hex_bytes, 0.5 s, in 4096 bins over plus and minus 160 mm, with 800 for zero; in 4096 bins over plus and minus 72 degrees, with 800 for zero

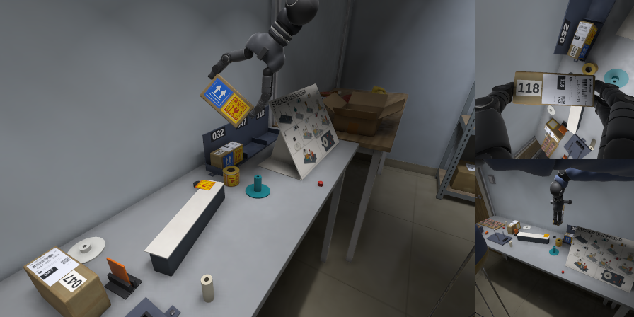R -10 138 699, -61 77 18, 73 64 -24, 137, tips 0 -81 177, 15 79 178, -15 79 178. Base. Camera 458, -1 45 89, 100 3 0

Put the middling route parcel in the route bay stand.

DA568C6D66418434D832B800800800800800800800800800800800800
